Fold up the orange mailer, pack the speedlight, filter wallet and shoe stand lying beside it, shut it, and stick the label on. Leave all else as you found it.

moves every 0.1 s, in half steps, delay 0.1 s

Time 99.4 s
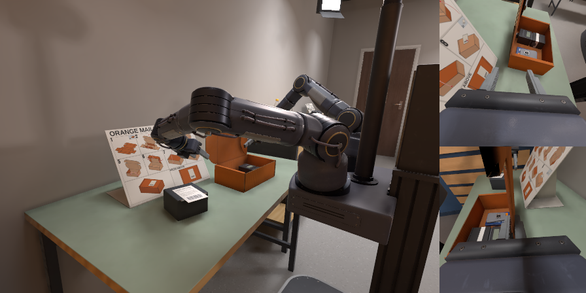C513 R531569546440534427423500564008e609491557 L479567485554550567580494440058e493517385

L468508560528510492500
L477512580524504488500
L512508578514500492500
L548502560
L566496514
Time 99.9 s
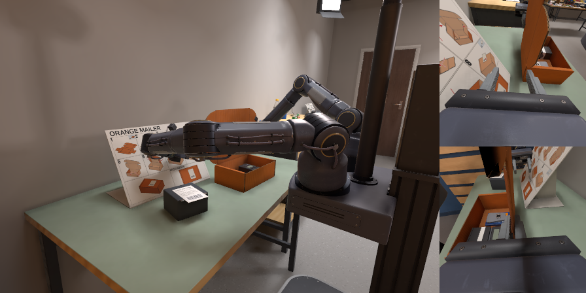C513 R531569546440534427423500564008e609491557 L477569502561534572576500436058e489531399

L566498472
L570498468e512490442
L576498488e510498460
L578498512e504496486
L572500530
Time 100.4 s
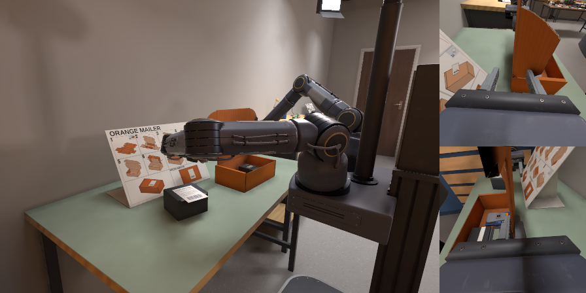C513 R531569545441534427422500563008e608491557 L495569500560534573577501436057e491528388

L562500540
L548498542500502498460
L534498540500500500460
L524498536500500500460
L516498526500502500460
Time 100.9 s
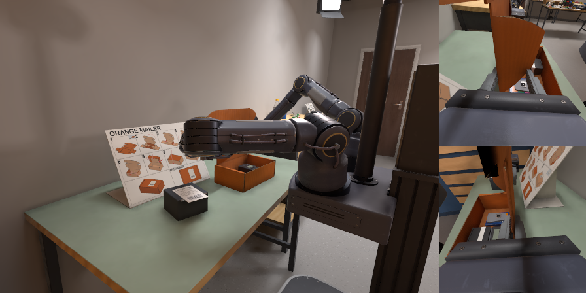C513 R532569546441534427423500563008e609491557 L507569510560534572577500436043e490529395

L508498516500500500490
L500498510500500500490
L496498512500502500491
L496500510500502500493
L496500508500500500495
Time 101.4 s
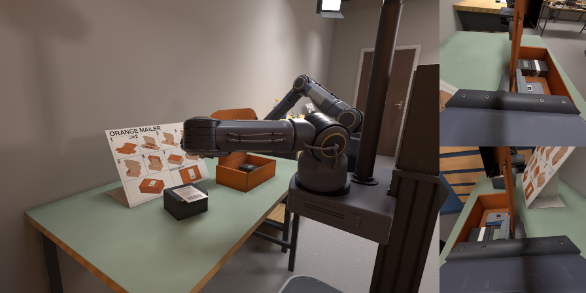C513 R532569546441534427422500563008e608491557 L507569515560534572577500436011e489529399

L496498504500500500495
L500498502500500500495
hold
hold
hold
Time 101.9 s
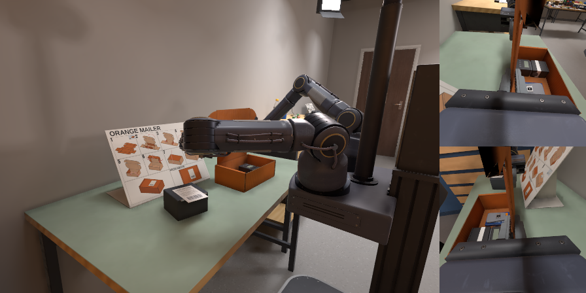C513 R531569546441534427422500563008e609491557 L506569515561534571576500435008e489529400

hold
R500500498500504500532 L500498500500498500532
hold
hold
hold
R500498498
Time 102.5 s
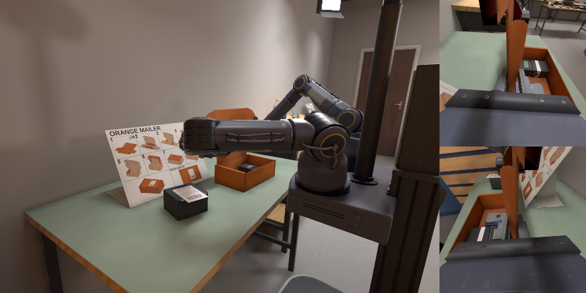C513 R531569546440534428423500564032e609491557 L506569515561534571576500435037e489529400

hold
hold
hold
R508496506 L496498494
R518494520 L488496482
R534490540500502492503 L472490462494496500500
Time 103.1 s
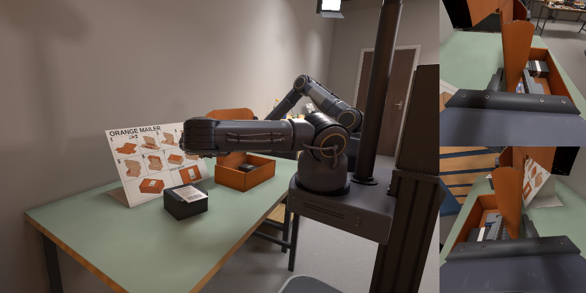C513 R532569547439534428424500564040e610490557 L505569515561534572576500436040e489529398

R552484560500506480500 L450484440482492498500
R562480574500510474504 L438480426472490496503
R566482578500512470500e514480494 L433480420470488494500
R558482570500512470500 L440482430470488494506
R546478564502514470500 L444480444470486494500
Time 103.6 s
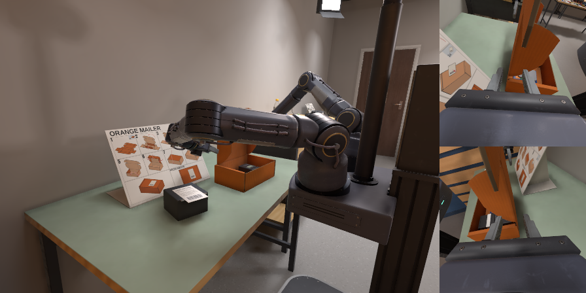C513 R547565565443547433431516570044e615485556 L490564497556547569582484445040e492513389

R532478556502516470504 L452478460470484496508
R520478546502518470500 L460478474468482498500
R510478538502520470503 L466478484470480498500
R504476534502522470500 L468476490470480498500
R500476530504520472500 L470478492470480498505
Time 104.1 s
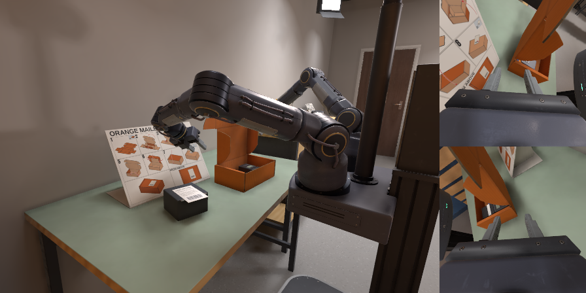C513 R553559579448564443451532581051e614480552 L478559488546564561589468466048e496499393

R500478528504520472500 L472478496472480498500
R500478528504520470505 L472476496472480498500
R500476528504520472500 L472476494472480500500
R500476526504520474503 L474476496472480500505
R498476522504522474500 L478474498472478500500
